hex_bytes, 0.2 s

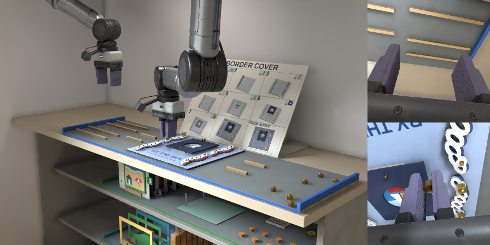R -48 355 1398, 0 100 0, -70 0 71, 12. L -257 218 1573, 0 100 0, -70 0 71, 67. Base. Camera 415, 0 22 97, 100 0 0

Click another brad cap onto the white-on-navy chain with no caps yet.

83B9598297EF7EB801FFA80080080080080080049D800800800
